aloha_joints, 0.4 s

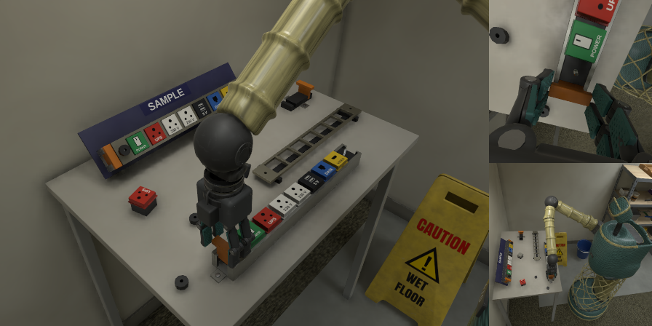R joints 118 18 55 118 -74 -56 1, 579 48 933, -1 1 -100, -100 8 1, 57. Torso joints 653. Base. Camera 278 399 1523, 45 -61 -65, -79 -61 2
[2.066, 0.318, 0.955, 2.059, -1.297, -0.977, 0.021, 0.51, 0.653, 0.000, 0.000, 0.000]

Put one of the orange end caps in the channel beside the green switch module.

[2.054, 0.309, 0.938, 2.056, -1.314, -0.960, 0.029, 0.41, 0.653, 0.000, 0.000, 0.000]
